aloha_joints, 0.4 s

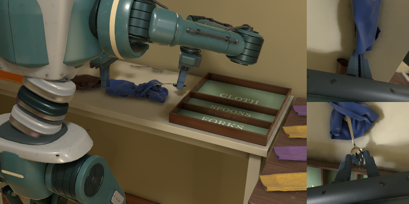R joints 62 48 -77 95 82 -79 -63, 457 -210 51, -6 19 -98, 96 28 -1, 28. L joints 71 23 -95 99 71 -81 -15, 400 45 28, -1 0 -100, -100 6 1, 2. Torso joints 375. Base. Camera -886 -650 719, 82 33 -46, 38 -93 1
[1.231, 0.397, -1.658, 1.726, 1.237, -1.415, -0.262, 0.02, 1.088, 0.844, -1.336, 1.654, 1.431, -1.376, -1.096, 0.25, 0.375, 0.000, 0.000, 0.000]

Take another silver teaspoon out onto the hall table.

[1.232, 0.397, -1.658, 1.727, 1.237, -1.415, -0.263, 0.00, 1.100, 0.881, -1.316, 1.630, 1.460, -1.396, -1.158, 0.20, 0.375, 0.000, 0.000, 0.000]
